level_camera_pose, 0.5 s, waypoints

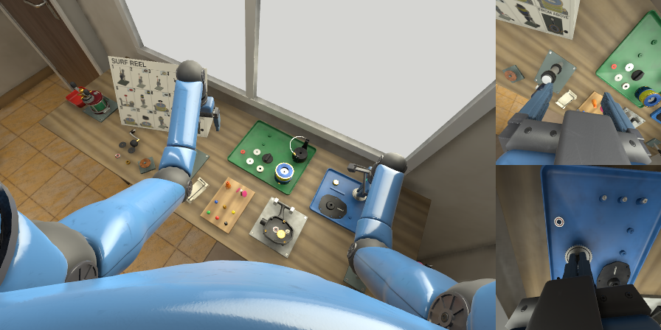R 439 850 350, 0 100 0, -28 0 -96, 7. L -160 679 544, 0 100 0, 99 0 -13, 94. Base. Camera 896, 0 87 49, 100 0 0
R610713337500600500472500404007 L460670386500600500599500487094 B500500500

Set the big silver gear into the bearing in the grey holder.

R600698334500600500480500402000
